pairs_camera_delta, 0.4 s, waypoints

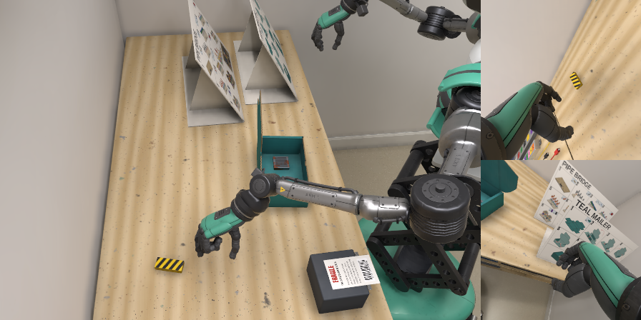R 289 -376 1440, 9 68 72, -99 -1 14, 28, tips 15 25 124, 21 68 125, 4 68 125, -13 69 122, -28 71 110. L -56 216 1015, -4 90 42, 100 6 -4, 39, tips 16 -10 124, 15 -84 125, 6 -44 74, -10 -40 66, -21 -39 59. Base. Camera 1001, 2 -68 -73

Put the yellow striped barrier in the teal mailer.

R: position x=+0 y=+0 z=+0 rotation rx=-0.1 ry=+0.0 rz=+0.0 grip=+1 thumb thumb_x=+0 thumb_y=+0 thumb_z=+0 index index_x=+0 index_y=+0 index_z=+0 middle middle_x=+0 middle_y=+0 middle_z=+0 ring ring_x=+0 ring_y=+0 ring_z=+0 little little_x=+0 little_y=+0 little_z=+0 | L: position x=-126 y=+3 z=+32 rotation rx=-3.4 ry=+0.6 rz=+1.4 grip=+1 thumb thumb_x=+0 thumb_y=+1 thumb_z=+0 index index_x=+0 index_y=+0 index_z=+0 middle middle_x=+0 middle_y=+0 middle_z=+0 ring ring_x=+0 ring_y=-1 ring_z=-1 little little_x=+0 little_y=+0 little_z=+0 | base forward=+0 left=+0 turn_left=+0.0
